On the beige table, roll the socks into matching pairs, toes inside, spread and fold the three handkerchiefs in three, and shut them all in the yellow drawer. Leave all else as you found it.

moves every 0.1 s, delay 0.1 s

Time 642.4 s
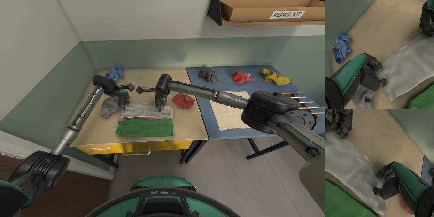C552 R497624349504597476484524596035t515522624i521572626m504572625r487573622l472575609e573560294 L445622351499597477495476403036t515479624i521428625m504428625r487427622l473425609e416589261 E500546

R500477504504500501500t500499500i500501500 L500478505503500500500m500499500l500499500
R503477502507499502500 L499479506506499500500
R507477500510498502500i500501500m500501500r500501500l500501500 L498479508509497500500t500501500i500499500r500499500
R511477499512498502500t500499500 L497479510510497500500
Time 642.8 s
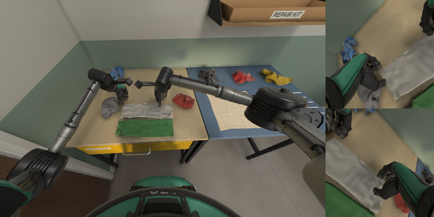C552 R497615351503598482484518597036t515521624i521572625m504572625r487573622l472575609e576557295 L445614353499598482496482402036t515479624i521428625m504427625r487427622l473425609e415588262 E500546

R516476500513498503500t500499500i500501500m500502500r500502500l500502500 L497479513511497500500m500499500l500499500
R522476500513498503500m500501500l500501500e533491489 L495480516511497500500t500501500r500499500
R528476500513498503500t500499500i500502500m500501500l500501500e535488487 L494480519511497500500t500501500i500499500m500499500r500499500l500498500
R533476500512498502500i500501500e538490482 L493480521511497500500m500499500l500499500
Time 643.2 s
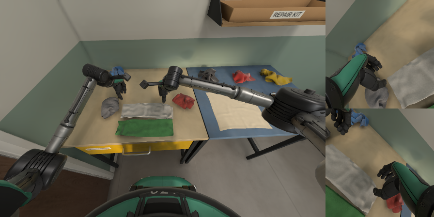C552 R503605352499600501481499598038t515520624i521573625m504574625r487574622l472576609e587555291 L444606359499600496500496400038t515480624i521427625m504426625r487426622l473424609e414587263 E500546

R536476500512498502500t500498500i500501500m500501500r500501500l500501500e539492478 L492481523511497500500t500501500i500498500m500499500r500499500l500499500
R539475500513498503500i500501500e540491473 L492481525511497500500t500501500i500499500m500499500
R539477501512499503500 L492482526510497500500
R527485500507499502500 L495488517507498500500
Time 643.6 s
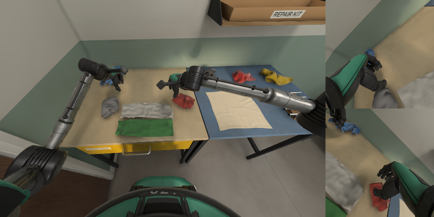C552 R517595352496598519478481596041t515519624i521575625m504575625r487575622l472577609e603550283 L441598368499599511504511401041t515481624i521425625m504425625r487425622l473423609e414586265 E500546

hold
R500499500
L499500500
hold
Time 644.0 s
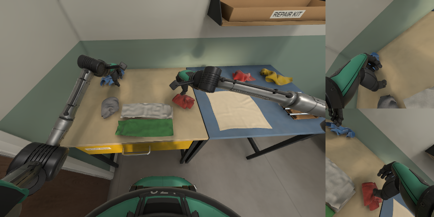C552 R524591353494597525478474594041t514518624i521575625m504575625r487576622l472577609e609549277 L439595373499598517506517402041t515481624i521425625m504425625r487425622l473423609e415585267 E500546

hold
B502501500
B509503501
B519506503
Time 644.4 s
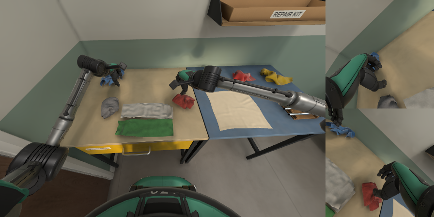C552 R524591353494597525478474594042t514518624i521575625m504575625r487576622l472577609e609549278 L439594373499598517506517402041t515481624i521425625m504425625r487425622l473423609e415585267 E500546

B527509504
B531511505
B531511505
R500499499 B527510504
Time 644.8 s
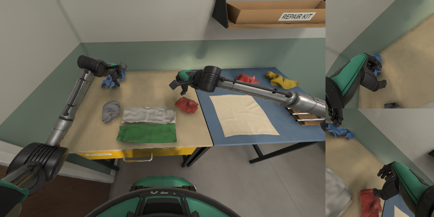C552 R524591353494597525478474594042t514518624i521575625m504575625r487576622l472577609e609549277 L439595373499598517506517402041t515481624i521425625m504425625r487425622l473423609e415585266 E500546

B519507503
R501498497501500500500
hold
hold
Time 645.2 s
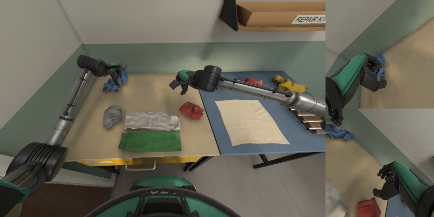C553 R524591352494597525478475594042t514518624i521575625m504575625r487576622l472577609e609549276 L439595373499599517506517402041t515481624i521425625m504425625r487425622l473423609e415585266 E500546

hold
hold
hold
hold
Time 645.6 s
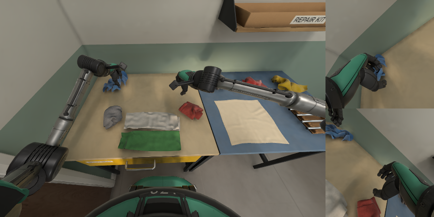C552 R524591353494597525478474594042t514518624i521575625m504575625r487576622l472577609e609549278 L439595373499598517506517402041t515481624i521425625m504425625r487425622l473423609e415585267 E500546

hold
R501492499502499500500 L499496511500498500500
R501486501503498501500 L497494525499496500500i500501500
R501482502504497501500 L496492533498495500500
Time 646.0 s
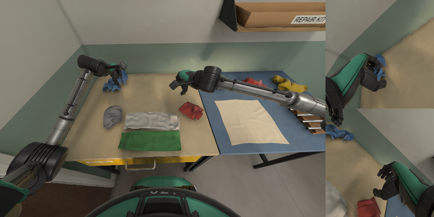C552 R524590353494596526477473594042t514518624i521575625m504575625r487576622l472577609e609549278 L439594374499598517507517402041t515481624i521425625m504425625r487425622l473423609e415584268 E500546

R502482502504497501500 L496492532498494500500t500499500r500501500l500501500
R501482502504497501500 L496491531499494500500m500501500
R501483501504497501500 L496491529499495501500
R501488500 L497494519500497501500
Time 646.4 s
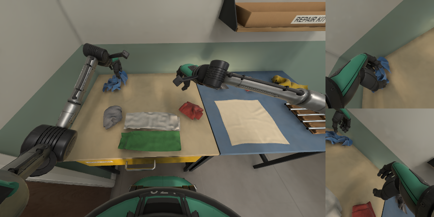C552 R524583354491595531474468591042t514518624i521575625m504575625r487576622l472577609e611547276 L437591387498599514514514402040t515481624i521426625m504425625r487425622l473423609e422577279 E500546

hold
hold
hold
R500501500 L500500500
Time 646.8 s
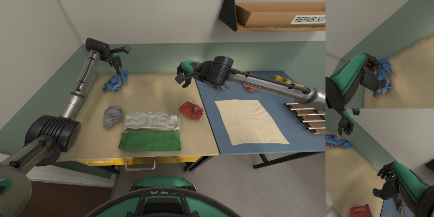C552 R525580354490594533473466590042t514518624i521575625m504575625r487576622l472577609e612546275 L436590392497599514517514402039t515480624i521426625m504426625r487426622l473424609e424574283 E500546

R500506501e499516499 L500506500e502507501
R499515501e497537499 L500516500499500500500e505519502
R499525500499499500500e495553498 L500526500e506530502
R500529501e495557497 L500530501e505534502
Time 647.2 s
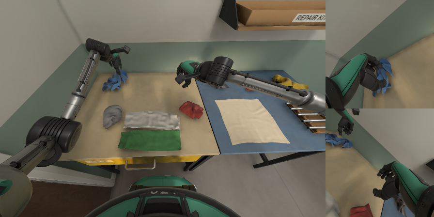C553 R525581353490594533473466590042t514518624i521575625m504575625r487576622l472577609e611550274 L436591391497599514517514402039t515480624i521426625m504426625r487426622l473424609e425575283 E500546

R501527501500500500500e495553498 L500528501e504533502
R500523500e495547500 L500523500e503531503
R500519499e494544500 L500519499e503530504
R500516499e492545501 L500515500e503529504
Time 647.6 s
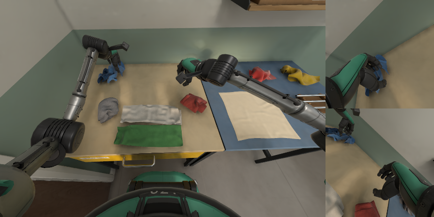C555 R525581349490594532472467590042t514518624i521575625m504575625r487576622l472577609e609560268 L436591387497599513517513402039t515480624i521426625m504426625r487426622l473424609e427578279 E500546

R500511499501500500500e491544502 L500509500e503528506
R500502500e491531501 L500501500501500500500e503516505
Re494514500 L500497499
L500495499
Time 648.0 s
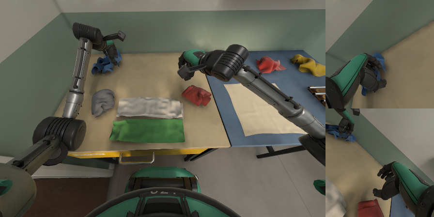C558 R525576344490594532472466590042t514518624i521575625m504575625r487576622l472577609e606567264 L436586382497599513517514402039t515480624i521426625m504426625r487426622l473424609e428578276 E500546

hold
hold
L499506508498499499500
L497509514497498499500
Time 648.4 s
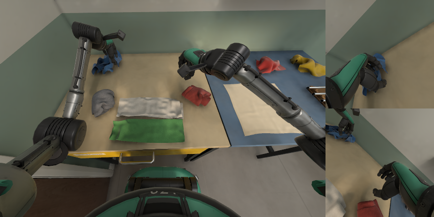C558 R525576345490594533472466590042t514518624i521575625m504575625r487576622l472577609e605568265 L436585383497599514517514403039t515480624i521426625m504426625r487426622l473424609e428578277 E500546

L497509518496498499500
L497509517497498500500
L497509517497498500500
L497509516497498500500
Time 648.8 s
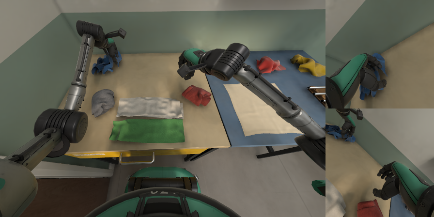C558 R525576344490594533472466590042t514518624i521575625m504575625r487576622l472577609e605568265 L435589389498600509520509402039t515480624i521426625m504426625r487426622l473424609e430573282 E500546

L498505511
L500502504
hold
hold
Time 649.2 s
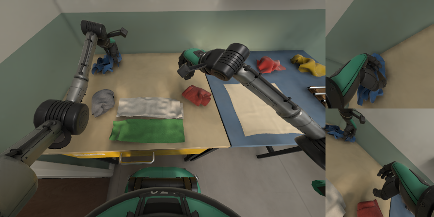C558 R525576344490594533472466590042t514518624i521575625m504575625r487576622l472577609e605568265 L434591393498600506521506403039t515480624i521426625m504426625r487426622l473424609e432569285 E500546

L500495497501507501500
L500491494502513503500i500501500
L500489493503516504500m500501500
L500491493502517505500m501500500r500501500l500501500
